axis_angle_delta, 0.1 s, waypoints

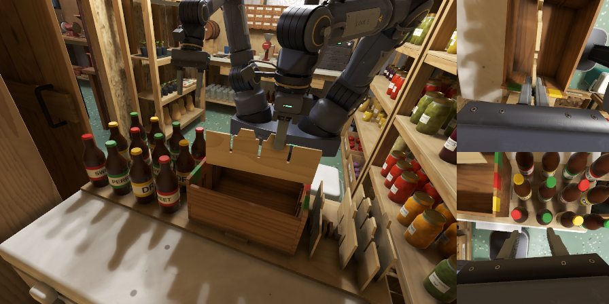R 382 -289 289, 29 5 -95, 17 -98 0, 49. L 539 30 265, -1 0 -100, -100 -10 1, 4. Base. Camera 979 63 500, -80 -28 -53, -36 93 5

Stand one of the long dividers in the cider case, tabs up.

right position: 0.0 0.1 0.0
left position: 0.6 -1.5 -0.1; rotation: -0.01 -0.02 -1.00 4.9; gripper: 0.0
base: 0.0 0.0 0.0
